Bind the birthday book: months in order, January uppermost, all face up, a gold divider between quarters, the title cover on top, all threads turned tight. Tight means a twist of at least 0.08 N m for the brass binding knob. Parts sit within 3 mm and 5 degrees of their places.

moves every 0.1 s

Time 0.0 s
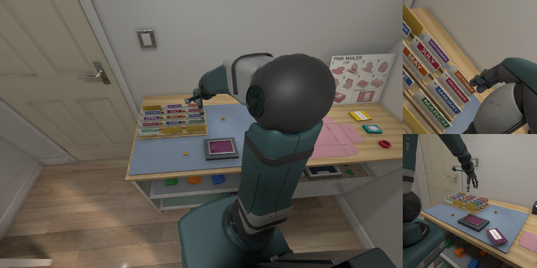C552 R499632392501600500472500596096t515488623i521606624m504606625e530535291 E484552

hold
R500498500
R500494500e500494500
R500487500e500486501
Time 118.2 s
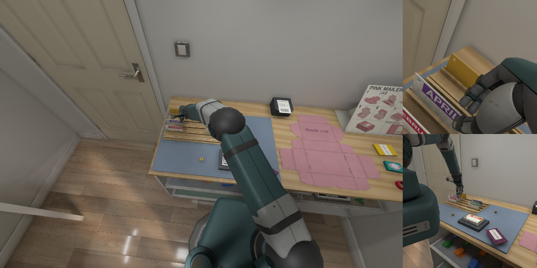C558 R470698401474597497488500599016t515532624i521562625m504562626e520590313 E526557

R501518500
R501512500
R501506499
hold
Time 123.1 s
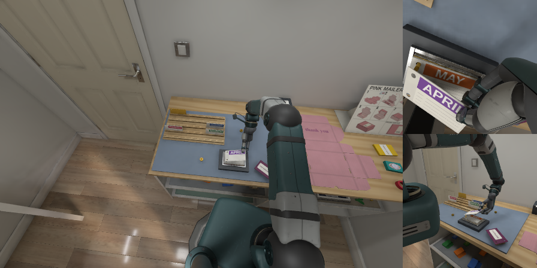C558 R558694345469521407531594511000t515542624i521554625m504553625e563596322 E526557

R500503500
R501504500
R501505500
R501506500
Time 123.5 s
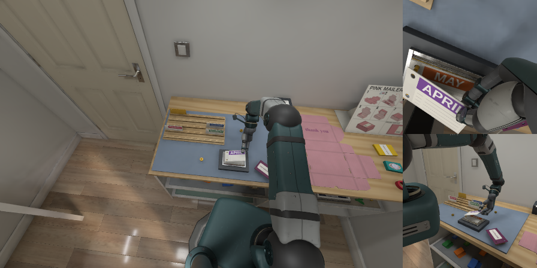C558 R558696345469521407531594511000t515542624i521554625m504553625e563597323 E526557

R501506501
R501505500
R500504498
R499504499
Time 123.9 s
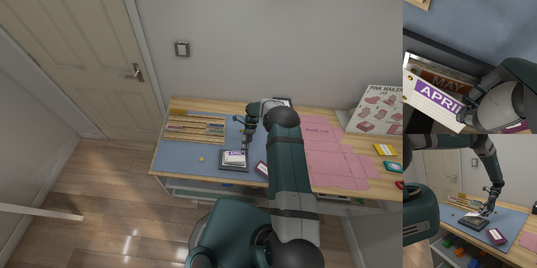C558 R558698345469521407531595511000t515542624i521553625m504553625e563599323 E526557

R499504501
hold
hold
hold
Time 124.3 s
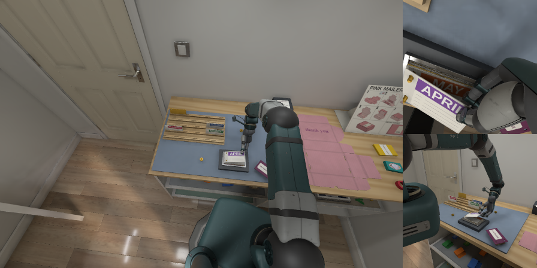C558 R558699345469521407531594511000t515542624i521553625m504553625e563600323 E526557

R500499499504500499500t501508497i499494497m500496498
R500498499508500499500t500499500i500499500m500499500
R500498498513500499500t500498500i500502500m500502500
R500499497516500498500t500496500i500504500m500505500
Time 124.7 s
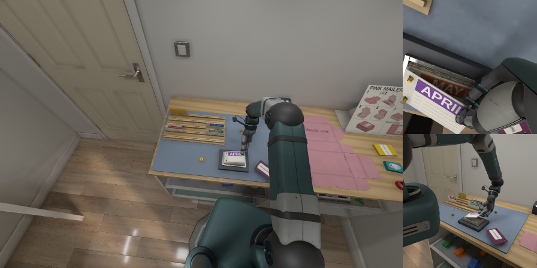C558 R558699345469532410532592522000t515540624i521554625m504554625e563592321 E526557

R501502497515501498500t500494500i500507500m500507500
R503505496513501499500t500493500i500507500m500506500
R507506497509502499500t500495500i500503500
R511504497506503499500
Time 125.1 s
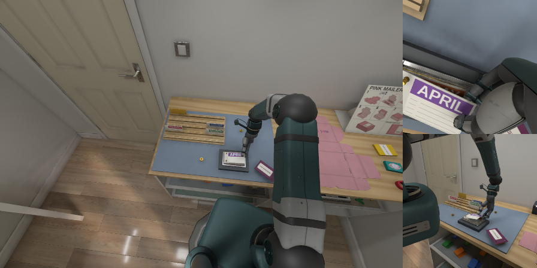C558 R560701344468549419534586538013t515534624i521561625m504561625e564582318 E526557

R515502497504504499500
R517499498505504499500
R516491502508504499500
R512483507512503498500t500498500i500502500m500501500
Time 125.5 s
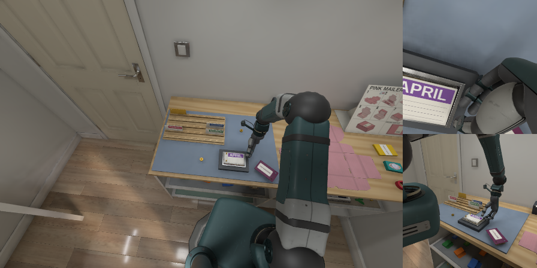C558 R567701344464556426538582544013t515533624i521560625m504561625e568577314 E526557

R505477514515501497500
R496474519516498497500
R482481524513495498500
R470489526510492498500
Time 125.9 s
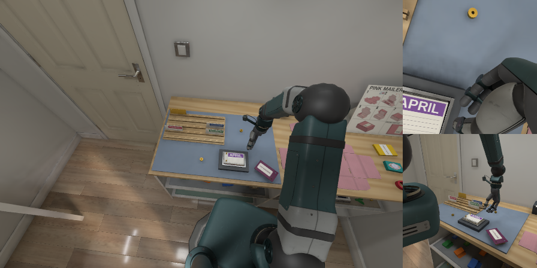C558 R565692353468573439539569561016t515531624i521562625m504562625e565566309 E526557

R462493530510491499500
R459493531510490499500
R458493531510490500500
R457493531511491500500
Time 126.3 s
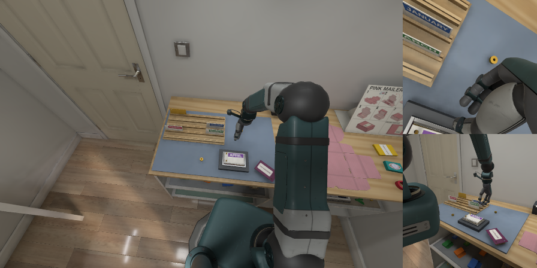C558 R548689366478582447530558576016t515531624i521562625m504562625e555566309 E526557

R457493532511492500500
R458494532511493501500
R458496532511493501500
R457498531511493502500
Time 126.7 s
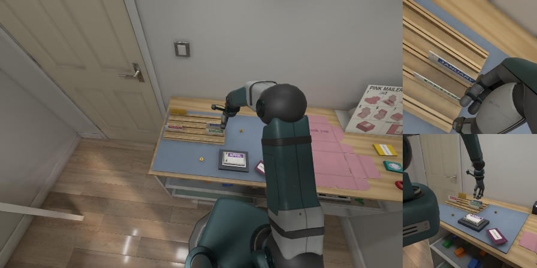C558 R529687381483589458519545587016t515531624i521562625m504562625e545569311 E526557

R457499531511494502500
R457501531511494502500
R458504532511494503500
R458506532511495503500
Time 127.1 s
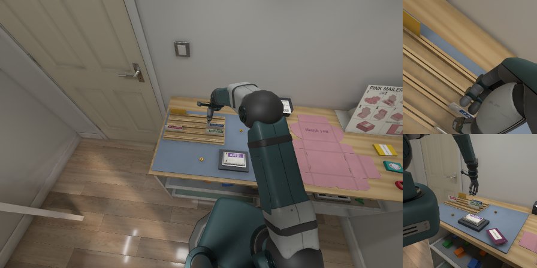C558 R510687395483594471509531595016t515531624i521562625m504562625e537576313 E526557

R458507531511496503500
R459508531511496503500
R459509531510496504500
R459510531510496504500
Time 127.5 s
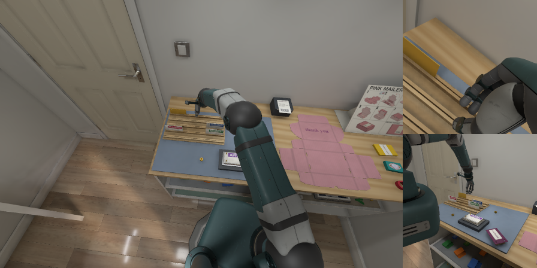C558 R492690409480597484501516599016t515531624i521562625m504562625e529590317 E526557

R460510531511496504500
R462509529510497504500
R470508524508498503500
R479506517506498503500
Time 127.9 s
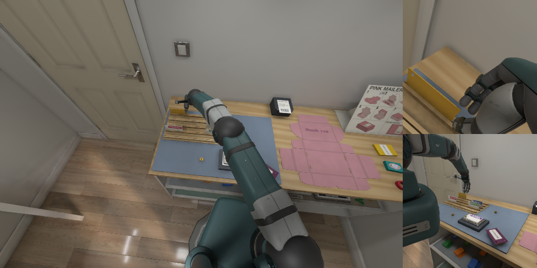C558 R475694422476597496495503600016t515531624i521562625m504562625e524610319 E526557

R490503509
hold
hold
hold
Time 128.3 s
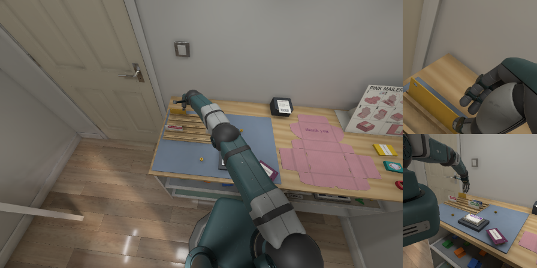C558 R473695424475597498494500600016t515531624i521562625m504562625e523616319 E526557

R500511500
R500520500
R501519500
R501512500
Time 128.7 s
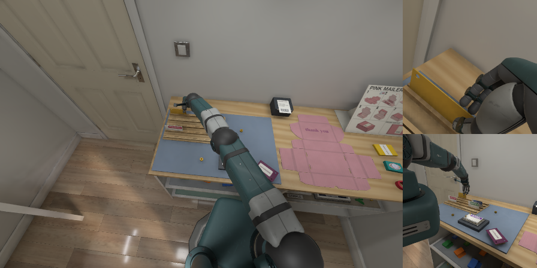C558 R473701424475597498494500600016t515531624i521562625m504562625e523623318 E526557

R500506500501500501500
R500502500
R500500500500500500500
Rt500504500i500497500m501496500
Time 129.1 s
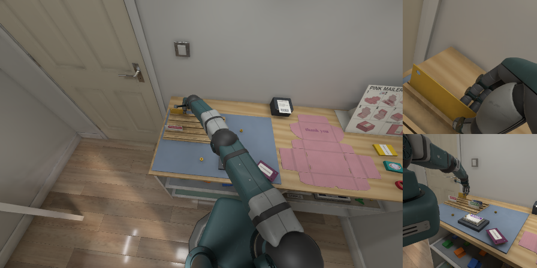C558 R473703424474597499494500600016t515531624i521562625m504562625e523625318 E526557

hold
Ri500497500m500496500
Rt500503500i500496500m500495500
Rt500503500
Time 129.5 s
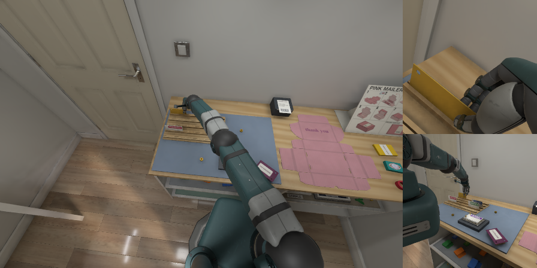C558 R473703424474597499494500600009t515535624i521559625m504558625e523625318 E526557

Rt500503500i500496500m500495500
Rt500503500i500496500m500495500
Rt500503500i500496500
Rt500503500i500496500
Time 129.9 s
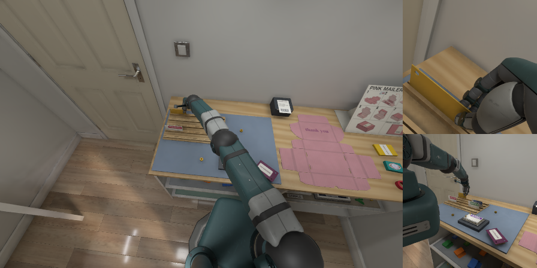C558 R473703424474597499494500600000t515538624i521555625m504552625e523625318 E526557

Rt500499500i500498500
Rt501507497i499496498m500497498
Rt501514494i499492496m500495497
R500498500t502519493i499489495m500494497
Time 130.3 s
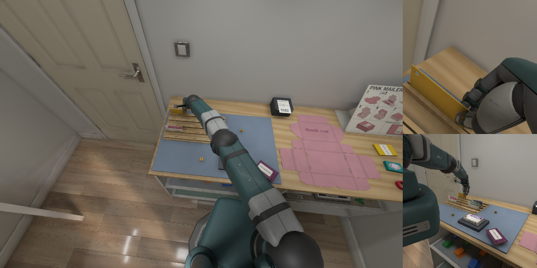C558 R473703424474597499494500600000t515540623i521553625m504551625e523625318 E526557

R501490500
R501480500
R500468500m501494497
R501461498499500500500t501515493
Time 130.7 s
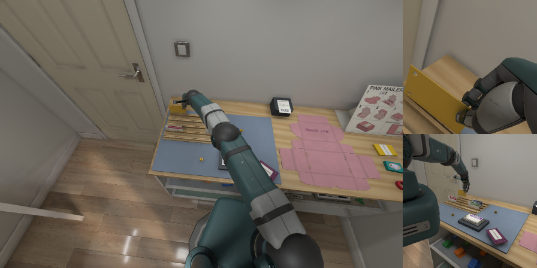C558 R473692424474597499494500600000t516541623i521553625m504551625e523616319 E526557

R510462490495501498500
R521469481491502496500
R530482473487502495500
R536494467483503494500
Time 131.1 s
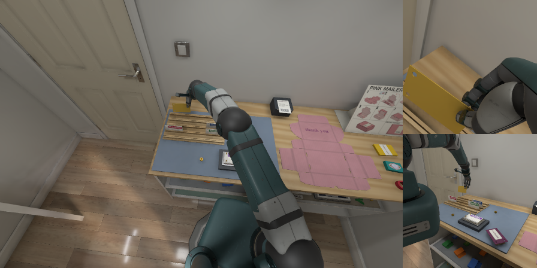C558 R483682415479597485498514599000t516541623i521553625m504551625e526595317 E526557

R539500465482504493500
R540501465481504494500
R540501464481504494500
R541501465481504494500
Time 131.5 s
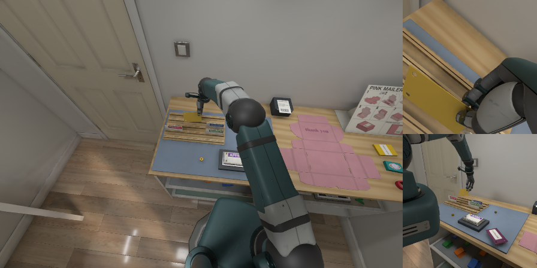C558 R500681398486591461506540591000t516541623i521553625m504551625e532584316 E526557

R541502465481504495500
R540502465481505495500
R540502465481505496500
R540503465481505496500
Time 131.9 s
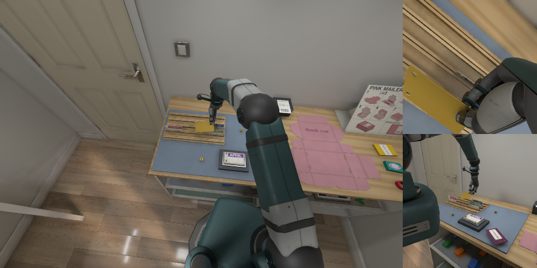C558 R518682382488578439516562577000t516541623i521553625m504551625e538580315 E526557

R540503466481506497500
R539503466481506497500
R539503466481506498500
R538503465482507498500
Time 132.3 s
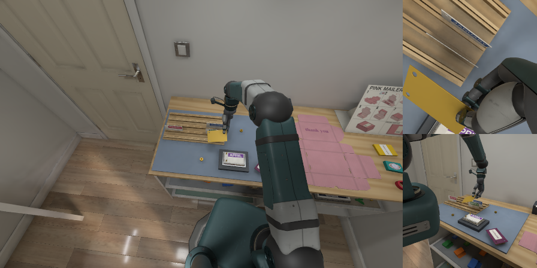C558 R535682367484560421526579555000t516541623i521553625m504551625e546579316 E526557

R538503465482508499500
R537503466482508499500
R536504467482508500500
R534506469482508500500t500515494m501493496
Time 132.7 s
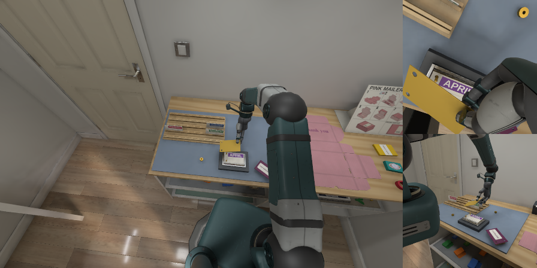C558 R552682352474538411532590529000t516541623i521553625m504551625e556581318 E526557

R527515475484507501500
R518525483485505501500
R508528492489503501500
R501524498493501500500
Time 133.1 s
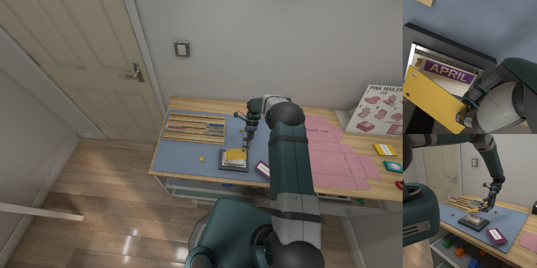C558 R559692345468520407532594509000t515541623i521553625m505551625e563593321 E526557

R498513499496500500500
R499505499
hold
hold
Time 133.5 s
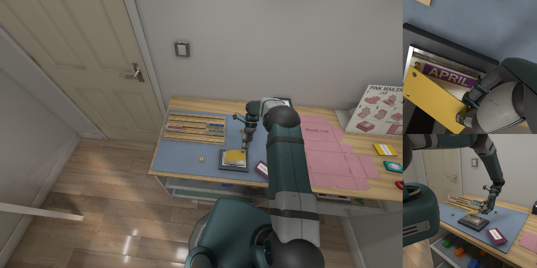C558 R558694345468517407532595507000t515541623i521553625m505551625e563598323 E526557

R500499500503499501500
R499500500505497502500
R499500501505497502500
R500501500504498502500
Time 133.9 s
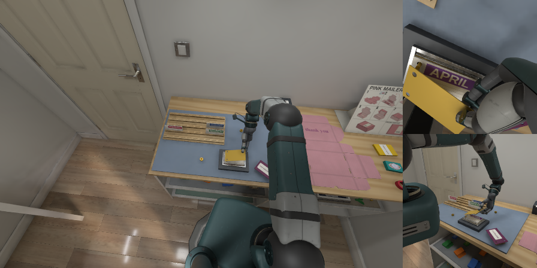C558 R558694345470522407529595513000t515541623i521553625m505551625e563595322 E526557

R500502500503499501500
R500503500
R500504500
R500505500
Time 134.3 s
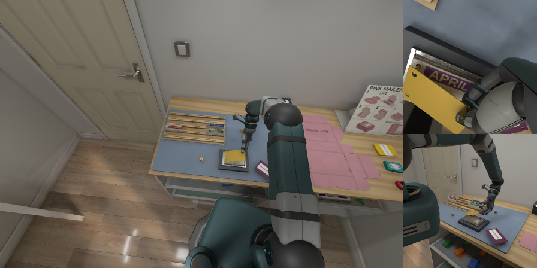C558 R558696345471524407529595515000t515541623i521552625m505551625e562595322 E526557

R501505501
R501505501
R501505499
R500504498
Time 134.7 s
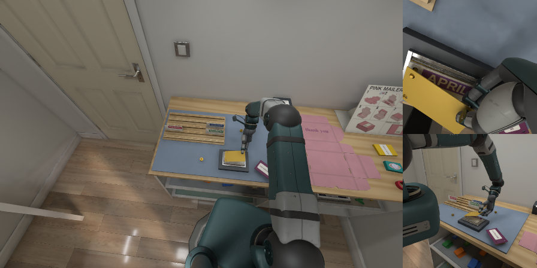C558 R558698345471524407528595515000t515541623i521552625m505551625e563597323 E526557

R499504499
R499503500t501515495
hold
R500500501
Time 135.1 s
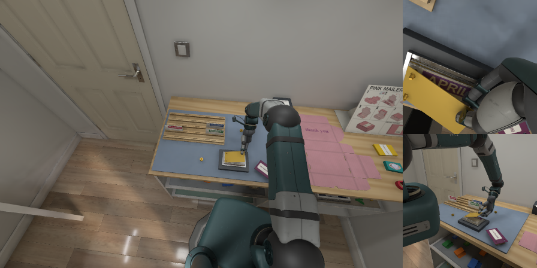C558 R558699345471524407529595515000t515541623i521552625m505551625e563598323 E526557

hold
R500500500
hold
Rt501511496i499492497m500494497
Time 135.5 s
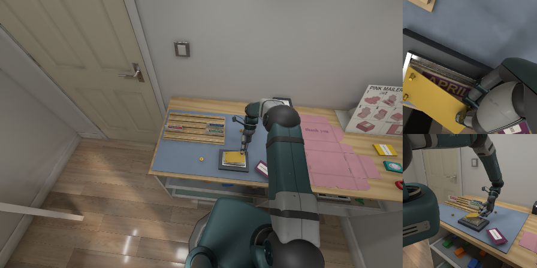C558 R558699345471524407529595515000t515541624i521552625m505551625e563598323 E526557

R500499500504500500500t500504499i500497499m500498499
R500498499508500499500t500499500i500501500m500501500
R500498497512500499500t500497500i500503500m500503500
R500499497515500499500t500495500i500505500m500505500
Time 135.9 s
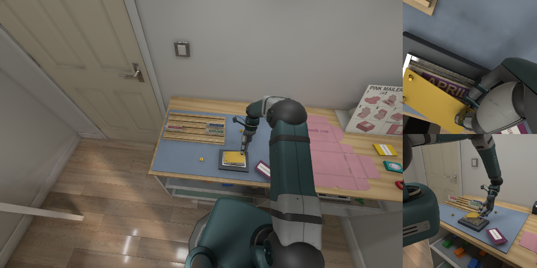C558 R558699345471537412530591528001t516538624i521555625m505554625e562590321 E526557

R501502497515500498500t500493500i500507500m500509500
R503504496513501499500t500495500i500505500m499507500
R507504496510502499500
R511503497506503499500m499501500
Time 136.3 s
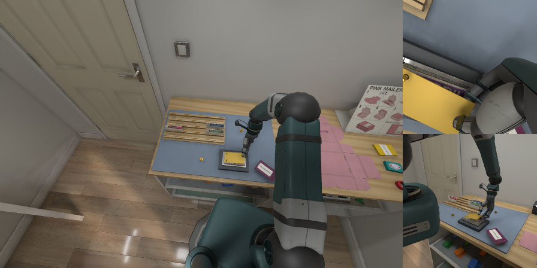C558 R561701344470552420532584543013t515533624i521560625m504561625e563580317 E526557

R515501498504504499500
R517498499505505499500
R515491502508504499500
R512483507512503498500t500499500i500502500m500501500
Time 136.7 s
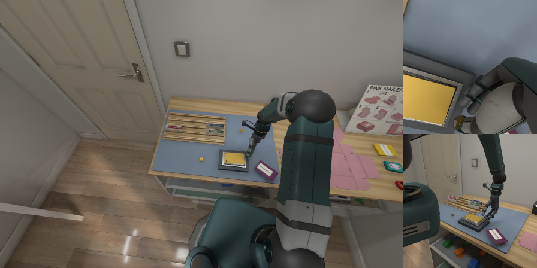C558 R567699344466561428536579550013t516533624i521560625m504561625e568575314 E526557

R505477513515501497500
R497474518516499497500
R488480520515497497500
R481487519515497498500
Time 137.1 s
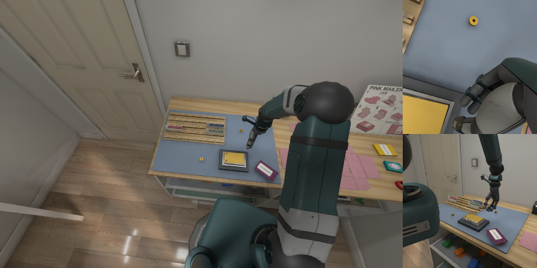C558 R565690353471577444538564567015t516532624i521562625m504562625e565564307 E526557

R477490520515497498500
R476491521516497498500
R475493522517497499500
R474496522518497500500
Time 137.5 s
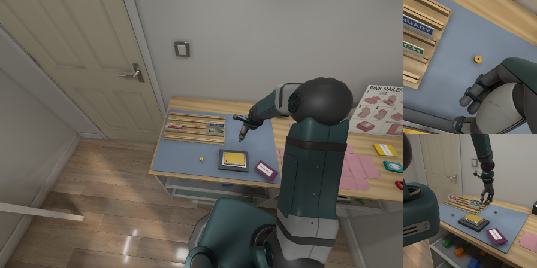C558 R554687363475589463535544583016t516532624i521562625m504562625e559558303 E526557

R474500522518498500500
R474503522518498501500
R474506521517498501500
R474509521517498502500
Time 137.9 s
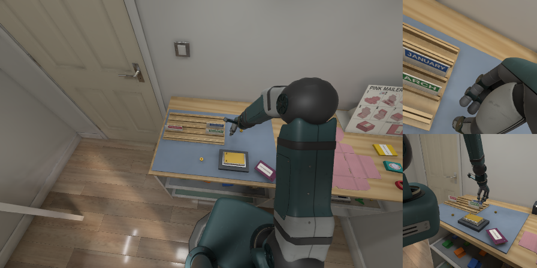C558 R543689374474596487532521592016t516532624i521562625m504562625e553559304 E526557

R475512521517498503500
R477513520516499503500
R481512515513499503500
R486509510510499502500
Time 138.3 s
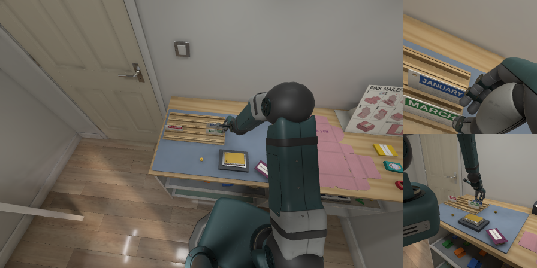C558 R534694382470595507529502596016t516532624i521562625m504562625e549566309 E526557

R493505506
hold
hold
hold
R500510499
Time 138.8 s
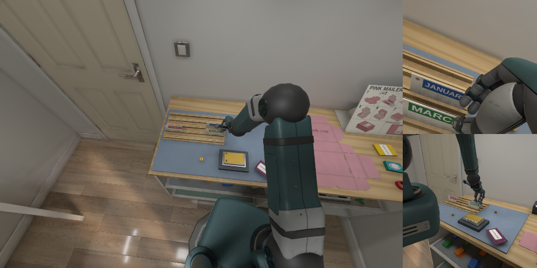C558 R533695383470595509529500596016t516532624i521562625m504562625e548568310 E526557

R500520499
R500519500
R500512500
R500505499
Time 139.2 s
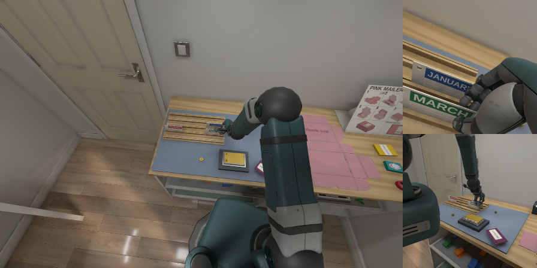C558 R533702383470595509529500596016t516532624i521562625m504562625e547573313 E526557

hold
hold
Rt500503500i500496500m500495500
hold
Rm500495500
